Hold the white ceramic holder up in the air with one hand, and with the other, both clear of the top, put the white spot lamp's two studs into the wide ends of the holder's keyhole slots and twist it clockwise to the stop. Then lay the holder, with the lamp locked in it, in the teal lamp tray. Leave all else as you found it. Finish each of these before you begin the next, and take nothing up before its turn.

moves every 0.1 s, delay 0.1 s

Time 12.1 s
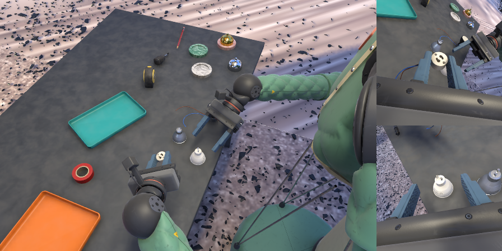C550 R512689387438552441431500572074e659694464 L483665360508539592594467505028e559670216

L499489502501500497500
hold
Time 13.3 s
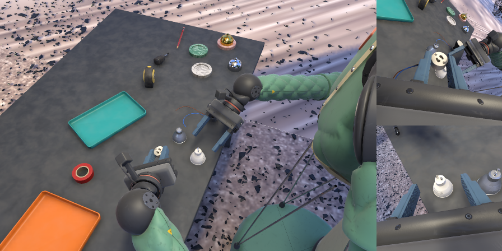C550 R512689387438552441431500572074e659693464 L482662361510537592593463505028e555670217

R500502499
R498506497
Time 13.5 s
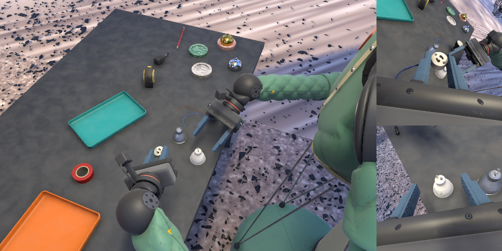C550 R512689387438552441431500572074e659693464 L482662361510537592593463505028e555670217

R496512495
R494516493
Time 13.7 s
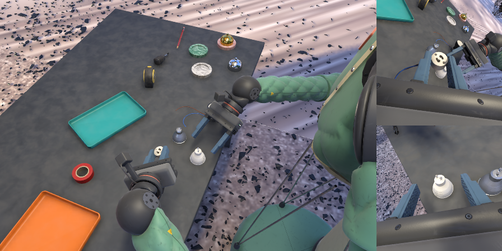C550 R511691386438552441431500572074e659694463 L482662361510537592593463505028e555670217

R493519492499499500500
R493519493
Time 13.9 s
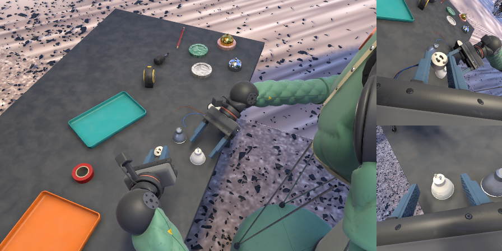C550 R510695384438552440430500572074e658695461 L482662361510537592593463505028e555670217

R495516495
R497511496 L502498501
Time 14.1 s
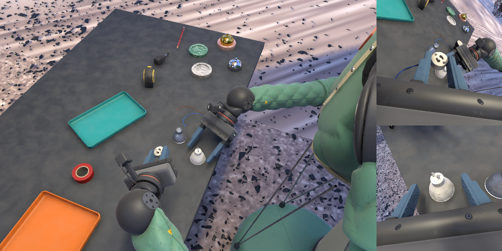C550 R508699382439551440430500571074e657695460 L482662361510537592593463505028e555670217

R499507497
R500503499
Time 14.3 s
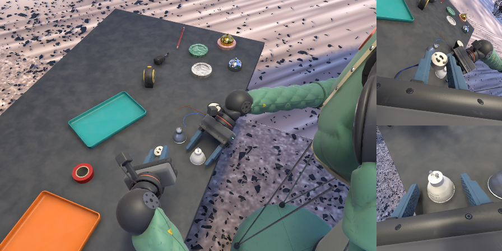C550 R507702382439551440430501571074e657696459 L482662361510537592593463505028e555670217

R500501500
hold
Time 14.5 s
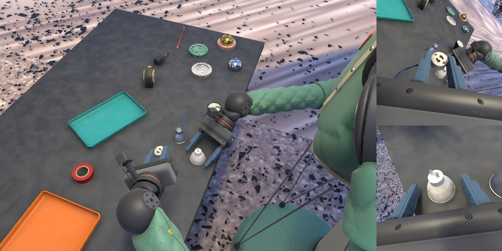C550 R507702381439551440430500571074e656696459 L482662361510537592593463505028e555670217

hold
hold
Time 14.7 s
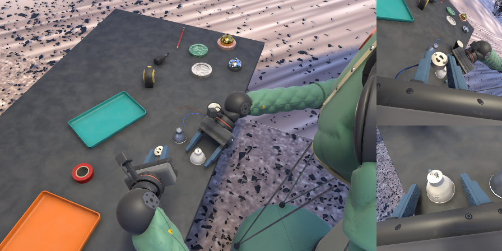C550 R507703381439551440430501571074e656696459 L482662361510537592593463505028e555670217

hold
R502498500500500500460 L501497501500500498500e498503504
R502498500500500500460 L501496503500500495500
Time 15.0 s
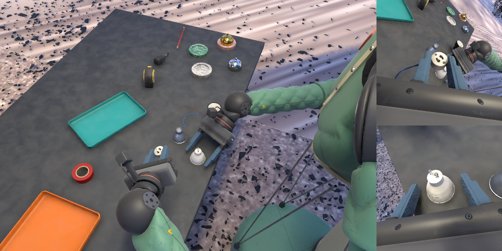C550 R507703381439551440430501571074e656696459 L482662361510537592593463505028e555670217

R501499500500500500460 L501493506500500492500
R501499501500500501460 L501491508500501488500
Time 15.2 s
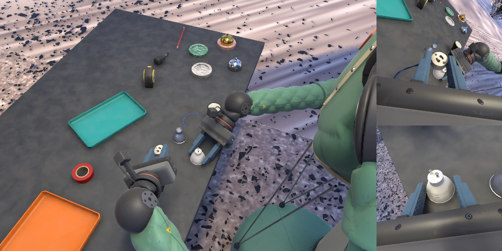C550 R507702381439551440430501571049e656696459 L482661362512536592591458505028e555670218

R501499501500500501490 L501489509501501485500
R501499500500500500490 L501487510501500483500
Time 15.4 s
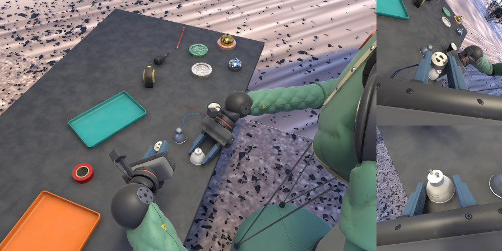C550 R507702381439551440430500571049e657696459 L482659363516535592586449504028e551671219

R501499500500500500490 L501486511500500482500
L501486511500501482500
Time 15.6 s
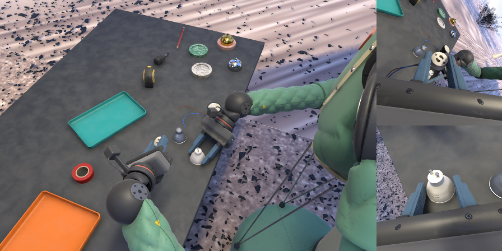C550 R507702381439551440430500571049e657696459 L482656366521532593579438504028e548671220

R501495500 L501486511501501482500
R501490500 L501486511501500482500
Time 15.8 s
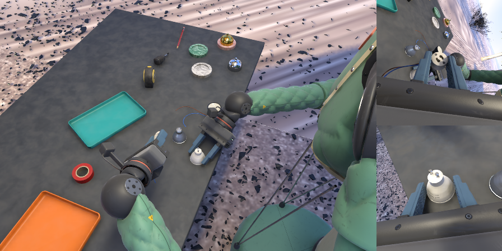C550 R507702381439551440430500571049e657696459 L481654368526528592569428503028e544672222

R499480501500500502500 L501486511500500482500
R497470503500499504500 L501486510500500483500
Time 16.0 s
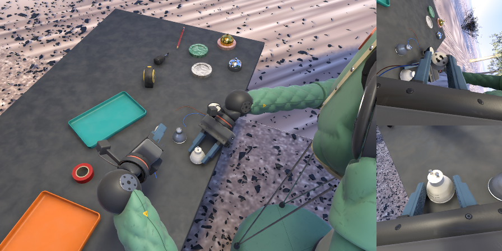C550 R507700381439551440430500571049e656696459 L481651370529524593559419503028e541673224

R493461505501498507500 L500486510501500483500
R489455506501498511500 L500486511501500482500e491508514
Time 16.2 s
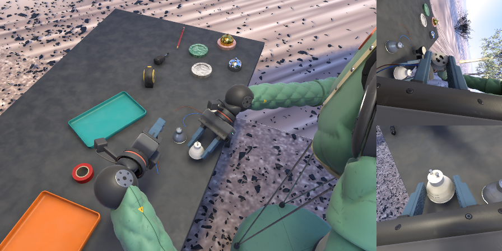C550 R506693382437549439429497571049e655696460 L481648373532520593548412502028e537673226

R486453508501498514500 L500486511501501482500
R483454509501497515500 L501487511501501482500
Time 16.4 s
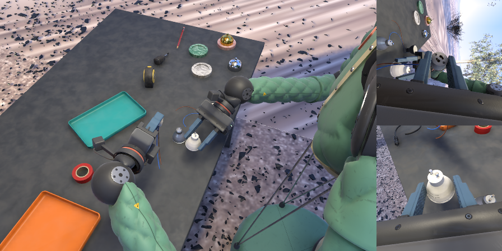C550 R503683384434544439429490570049e651695462 L481645375535514593535406502028e536674228

R480460511501497516500 L500486511500500482500
R478466513501497518500 L500485511500500482500
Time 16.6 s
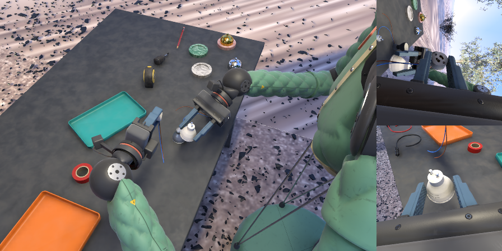C550 R498673386431537438429481568049e647694465 L481643377537509593522402501028e534676231

R477471515501496519500 L500485511501500482500
R477476515501496518500 L500486510501500483500
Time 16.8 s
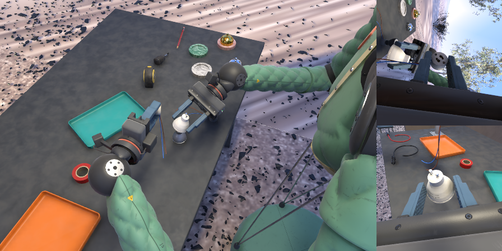C550 R493667388428528436430471566049e643693470 L480640380538504592508400501028e532676233

R476477515501497518500 L500487510500501482500
R476478514501497518500 L499486510500501483500e495506513
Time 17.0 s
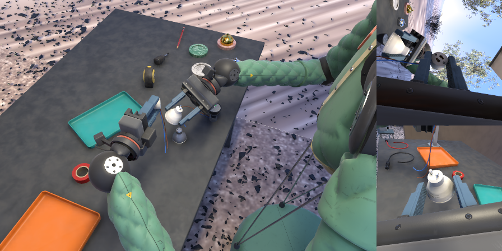C550 R487662392427518434433461563049e638690476 L480637382538498592494400500028e531677235

R477477514501496519500 L499487509501500484500e497507513
R476476514502496519500 L500488509501500486500e497506510
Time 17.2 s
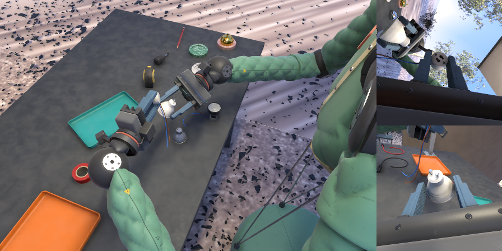C550 R482657394427509433438452561049e634686482 L479635384538493592482402500028e530678237

R477478514502497518500 L501491506500500490500e496504507
R478478510501497517500 L501494503500500494500e497502505
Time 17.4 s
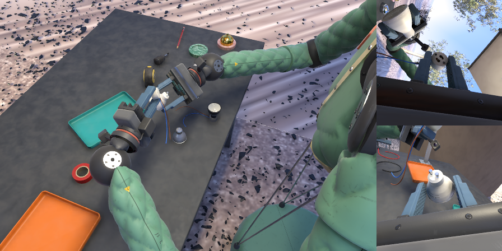C550 R476653398428500431443442559049e627680491 L479633386537489592472404499028e529679239

R482479502501497515500 Le498501504
R486480494501498514500 L502498500
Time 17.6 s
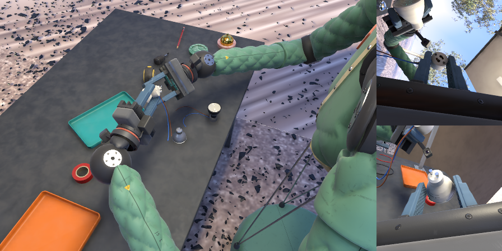C550 R471649400430492429449436557049e622678494 L479632387537487592468405500028e529680240

R489482486501498513500 L502498500
R491485481501498511500
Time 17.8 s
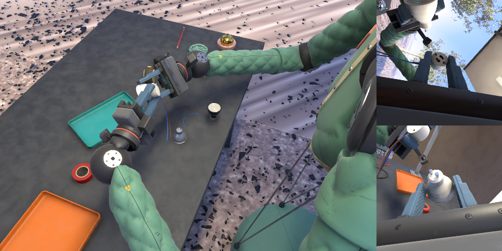C550 R468645398432486428455430556049e619682487 L479632386537487592468405499028e529680240

R492485478501499510500
R493486478500499509500
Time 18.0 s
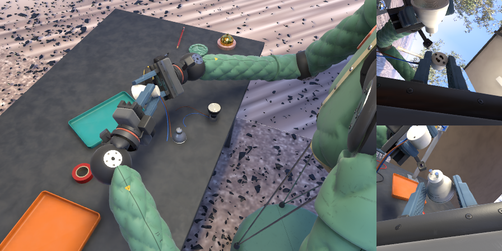C550 R466642393435481427460426555049e616686479 L479632386537487592468405499028e529680240

R494487480500498509500
R495488483500498508500
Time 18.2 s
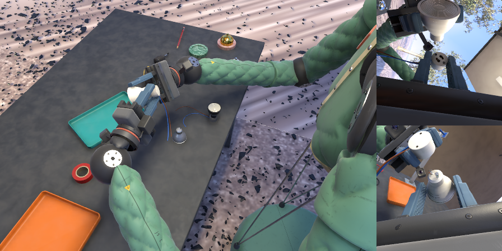C550 R464639388437477426465424554049e612689473 L479632386537487592468405499028e529680240

R497491487501499506500
R499494492
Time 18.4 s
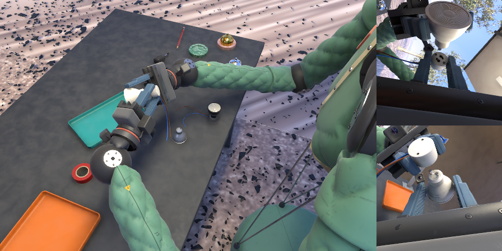C550 R463637385439474425468422554049e610692467 L479632386537487592468405499028e529680240

R501497497500500501500
hold
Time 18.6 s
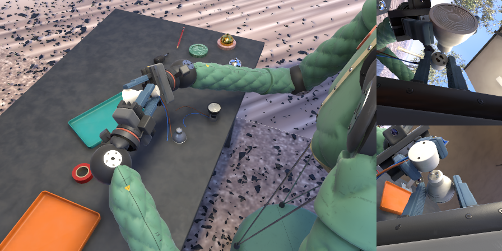C550 R462636383439473425469421553049e608692465 L479632386537487592468405499028e529680240

hold
hold
R502498500
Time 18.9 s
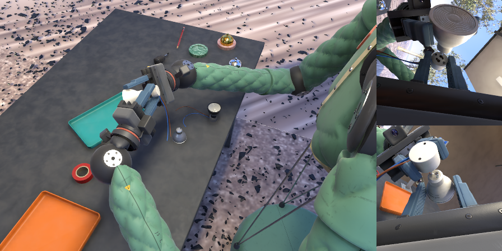C550 R463636383440473425470421553049e608692464 L479632386537487592469405499028e529680240

R504497500500500501500
R507497500
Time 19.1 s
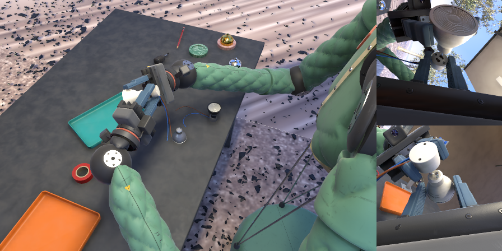C550 R463636383440473425470421553049e608692464 L479632386537487592468405499028e529680240

R509496500500500501500
R508496500
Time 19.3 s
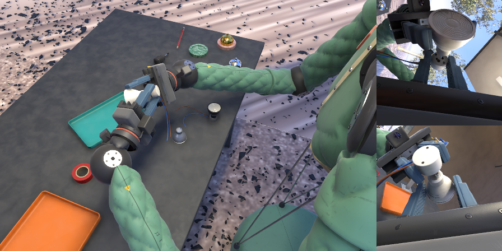C550 R464636383440472425470421553049e609693464 L479632386537487592468405499028e529680240

R506497500501500501500
hold
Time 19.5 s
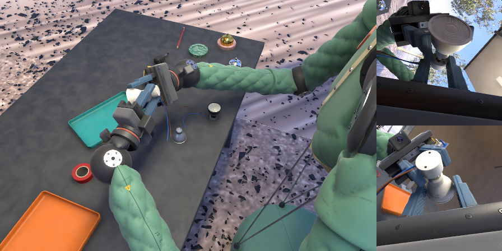C550 R465635383440472425471421553049e610693465 L479632386537487592469405499028e529680240

R502498501500500501500
hold
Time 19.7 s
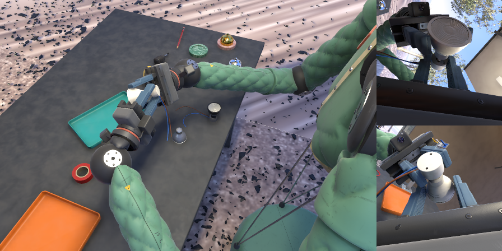C550 R466635383440472425471420553049e610693465 L479632386537487592469405499028e529680240

hold
hold
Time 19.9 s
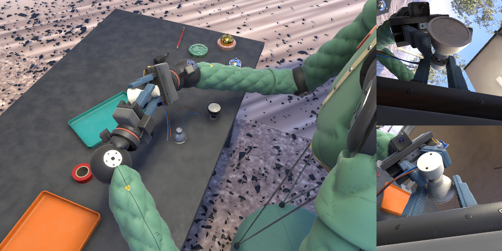C550 R466635383440472425471420553049e611693464 L479632386537487592469405499028e529680240

hold
R502498500
hold
R503498500
R504498500
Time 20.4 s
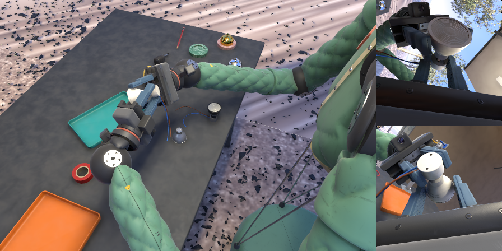C550 R466635383440472425471420553049e611693464 L479632386537487592468405499028e529680240

R504498500
R504498501
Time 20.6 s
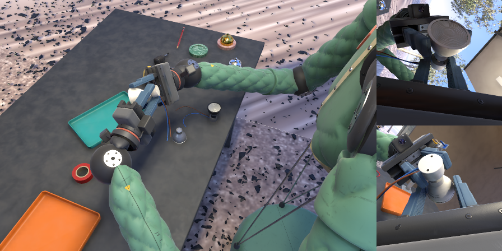C550 R467635383440472425471420553049e611693465 L479632386537487592468405499028e529680240

R503498501
R503497500
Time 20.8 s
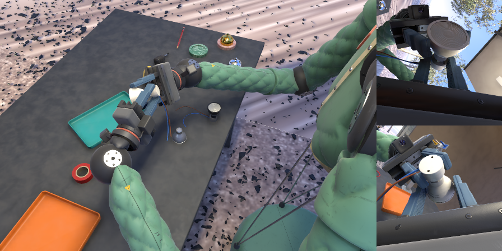C550 R467635383440472425471420553049e611693465 L479632386537487592469405499028e529680240

R504497500
R504498500
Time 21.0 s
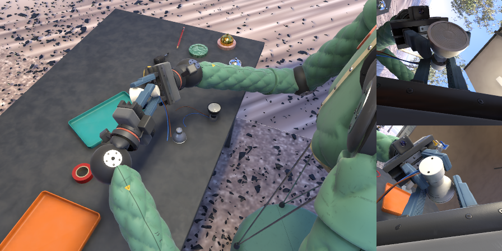C550 R467635383440472425471420553049e612693465 L479632386537487592468405499028e529680240

R504498500
R504497500
